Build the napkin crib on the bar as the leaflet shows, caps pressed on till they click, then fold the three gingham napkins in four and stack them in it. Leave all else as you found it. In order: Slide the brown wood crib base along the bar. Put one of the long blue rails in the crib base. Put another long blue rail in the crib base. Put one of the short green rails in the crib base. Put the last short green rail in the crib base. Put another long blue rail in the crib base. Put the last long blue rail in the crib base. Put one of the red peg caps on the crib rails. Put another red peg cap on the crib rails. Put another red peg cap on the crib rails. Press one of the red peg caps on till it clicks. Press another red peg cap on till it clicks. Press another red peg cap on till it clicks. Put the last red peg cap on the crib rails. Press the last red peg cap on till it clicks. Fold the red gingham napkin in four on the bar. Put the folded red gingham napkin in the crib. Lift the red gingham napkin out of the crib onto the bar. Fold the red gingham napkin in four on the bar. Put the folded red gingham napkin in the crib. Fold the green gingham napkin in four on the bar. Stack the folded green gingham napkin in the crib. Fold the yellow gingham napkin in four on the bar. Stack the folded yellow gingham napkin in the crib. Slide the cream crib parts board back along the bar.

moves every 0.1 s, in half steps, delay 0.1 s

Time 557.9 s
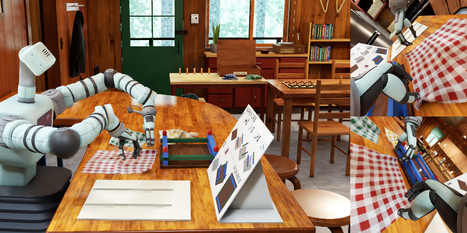C513 R453630654501600500585499553030t513518604i518560605m503561606e407589569 L470631699500600500476500597030t513482604i518440605m503439605e412575778

R458492511500476500500 L494502485502508498500
R460494513500474502500 L494504485502506500500
R460494513500474502500 L494504483500506500500
R460494513500476500500 L494504483500506500500
R461498519500476500500 L494504483500508500500
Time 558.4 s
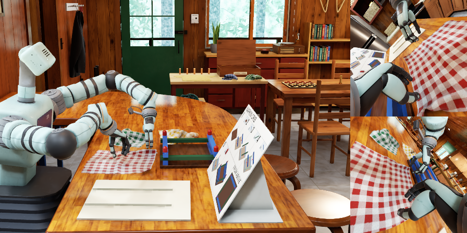C513 R443629657500600500569500572030t513518604i518560605m503561606e405589567 L469632695500600500483500599030t513482604i518440605m503439605e415576774

R463502526500476502500 L494504483500508498500
R464506530500476502500 L494504485500506498500
R464508532500474500500 L494504485500506500500
R464508532500474500500 L492504485500508500500
R464506532500476500500 L492504483502508498500
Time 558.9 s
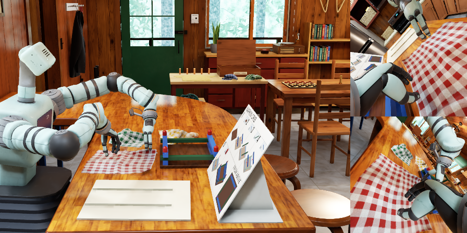C513 R434629663500600500551500586030t513518604i518560605m503561606e407591570 L469633690500600500490500600030t513482604i518440605m503439605e417578771

R464506532500476500500 L492506483502506500500
R464508532500476500500 L492508483500508500500
R464508532500476500500 L490510483500508500500e528530451
R464508532500474500500 L490512483500506500500
R464508532500474500500 L490516485500504498500
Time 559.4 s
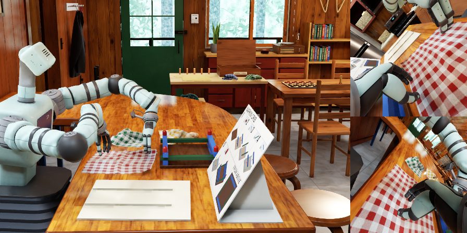C513 R425631671500600500529500596030t513518604i518560605m503561606e412594576 L469635686499600500497500600030t513482604i518440605m503439605e420579767

R463510534500476500500 L489520489
R462512533500476500500 L489520491
R463516534500478500500 L489518491500502500500
R472526533500486500500 L491518493
R480536530500492502500 L491516495
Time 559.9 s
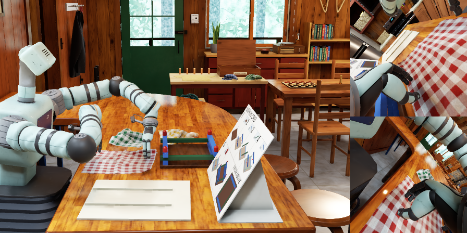C513 R416634679501600500506500600030t513518604i518560605m503561606e417598584 L469639683500600500499500600030t513482604i518440605m503439605e421582764

R487534521 L491512495
R490524513 L491506495
R491512507
L488502497
hold
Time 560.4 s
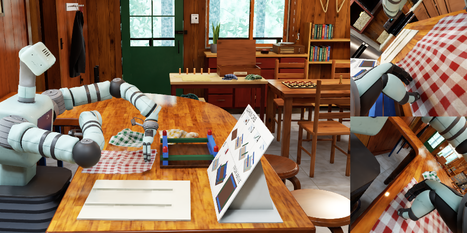C513 R414641684499600500503500600030t513518604i518560605m503561606e419604589 L469642682500600499499501600030t513482604i518440605m503439605e422583764

hold
hold
R494504501 L488504498
R494506501 L488508498
R494506501
L490504497
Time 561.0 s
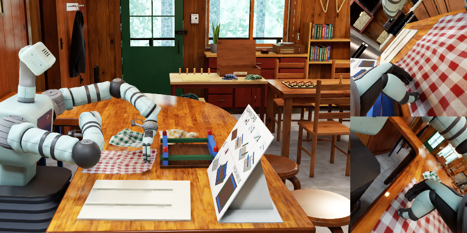C513 R414642684499600500503500600030t513518604i518560605m503561606e419604589 L469643682500600499499501600030t513482604i518440605m503440605e422584764

hold
R496502503 L490504499
R496504503
L490506499
Lt500499500
Lm500499500
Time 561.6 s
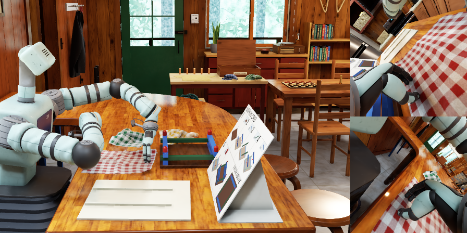C513 R414642684500600500503500600030t513518604i518560605m503561606e419605589 L469643682500600499499501600030t513482604i518440605m503440605e422584764

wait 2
Rt500505500i500497501m500494500 Lt500495500i500505500m500504500
hold
Rt500505500i500496500m500494499 Lm500504500
Rt500505500i500494500m500494500 Lt500496500i500505500m500504500
Rt500504500i500494500m500494500 Lt500496500i500505500m500504500
Rt500504500i500495500m500495500 Lt500496500i500505500m500504500
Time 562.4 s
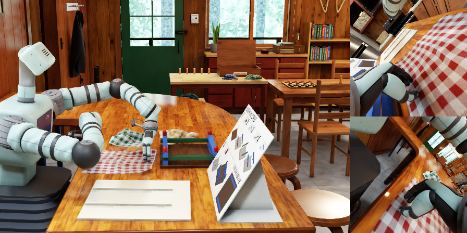C513 R414642684500600500503500600018t513524605i518556605m503554605e419605589 L469643682500600499499501600022t512478604i518444605m503444605e422584764

Rt500504500i500494500m500494500 Lt500496500i500505500m500505500
Rt500504500i500494500m500494500 Lt500495500i500505500m500505500
Rt500505500i500494500m500494500 L490504499t500495500i500506500m500505500
Rt500505500i500493500m500494500 Lt500495500i500506500m500505500
R494504501t500505500i500494499m500494499 L492506499t501494500i500506500m500505500
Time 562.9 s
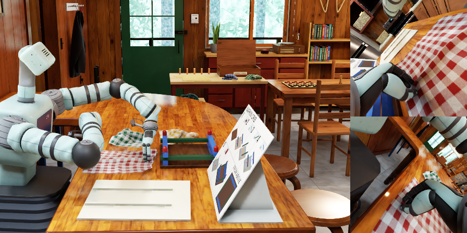C513 R414642684500600500503500600003t513530605i518547606m503545606e419605589 L469643682500600500499500600010t512474605i518451606m503451605e422584764

Rt500505500i500493499m500495500 Lt500494500i500506499m500505500
Rt500505500m501496499 Lt500494499i500507498m500505500
R496504501t500506500 Lt500493499m500505500
R496506501t500508499i500497499 L490506497t500496500m500505500
Rt501513495i499492497m500496498 Lt501491498m500502499
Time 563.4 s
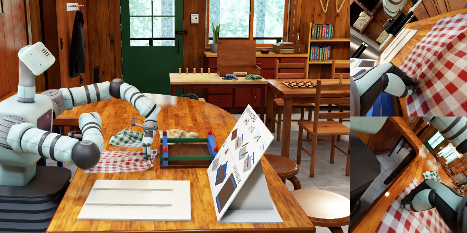C513 R414643684500600500503500600000t513533606i518541605m504539606e419605589 L469643682500600500499500600000t512469605i518458605m503458606e422584764

Rt502525490i497485493m501492496 Lt502480492i498512495m501506496
Rt504533484i496479489m501490494 Lt504469485i497518491m501509494
Lt504468484i497520490m501510494
Ri496482490
R494504503 L492506499
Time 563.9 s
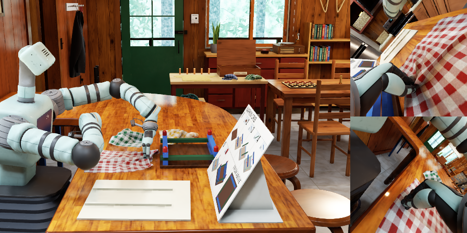C513 R414643684500600500503500600000t511540604i518538604m503537605e419605589 L469642682500600500499500600000t513467605i518459605m505460604e422584764

Lm500506497
R494506501
hold
hold
hold
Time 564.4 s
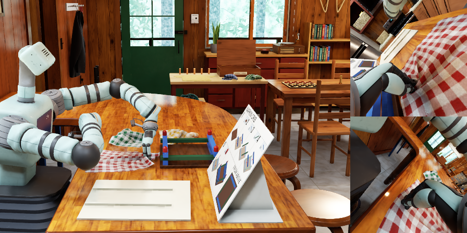C513 R414643684500600500503500600000t512541604i518539604m503537605e419606589 L469643682500600499499501600000t510462604i518460605m503463604e422584764

hold
L492506499m501507496
hold
Lm501507496
Lt505474486
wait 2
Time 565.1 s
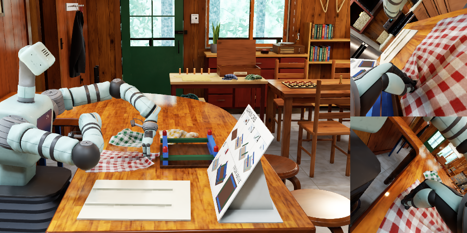C513 R414643684500600500503500600000t512541604i518539604m503537605e419606589 L469643682500600499499501600000t511462604i519460605m504463604e422584764

Li496518490
Rt504519490i498488494m501497497 Lt504483492i498510495m500500499
Rt502497499i500504500m499512501 Lt502511503i501488503m499477504
Rt501476501i501523502m499526501 Lt501533503i501462503m499458503
Rt501471501i501525501m500527501 Lt501544502i501456500m499456501
Ri501527500m500521502 Lt504547496i499458496m501462498
Rt501480500i498524498m501513500 L494510499t503540492i498471492m501473494
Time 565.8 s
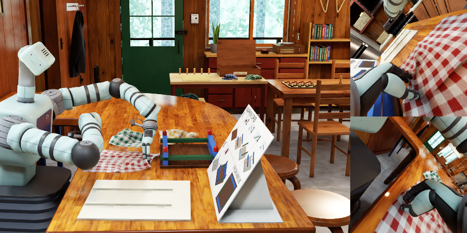C513 R414643684500600501503499600019t513525604i519554605m503560605e419606589 L468642682500600499499501600050t511488607i518425608m503425607e422584764

Rt500484500i498519498m500509500 Lt503529490i499485494m501491497
R496506503t500485500i498510499m500508500 Lt502516493i500496498m500501500
Rt500487500i500497501m500507500 Lt500495502i501503501m500506502
Rt500489500i501492502m500505501 Lt499474508i500512504m500509502
Rt500501501i501496502m500502501 Lt499462509i500518504m500513502
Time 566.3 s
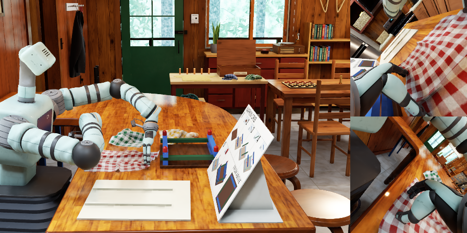C513 R414643684500600500503500600048t513510604i517572604m504569604e419605589 L469643682500600499499501600081t514519600i517412605m504412604e422584764

Rt501515499i500493500m500497500 L490506497t499465505i500518503m500512501
Rt501527496i500487499m500492499 Lt500477502m500509500
R496504501t502531492i500482497m500490498 L490508499t500491500i500504500m500503500
Rt502520494i500487498m500491499 L492508499t500502499i500498499m500499500
R498504502t500506499i500494499m500494500 L494506499t501508499i501496499m500497500
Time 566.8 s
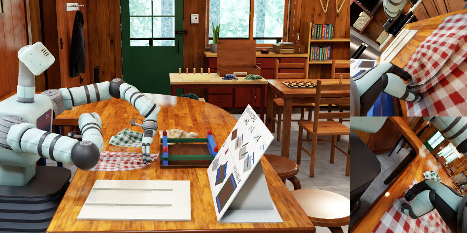C513 R414643684500600500503500600012t514534600i517556604m504561604e419606589 L468642682500600500499500600047t512486607i517428608m504425606e422584764

Rt499496503i500501501 L494504499t500510499i501495499
R494504503t499492504i500503501m500498501 L492502499t500510499i500495499
Rt499493503i500504501 L490500499t500508499i500496499
Rt499494502 Li500497499m500499500
Rt499496502i500504501 Lt500504499i500497499
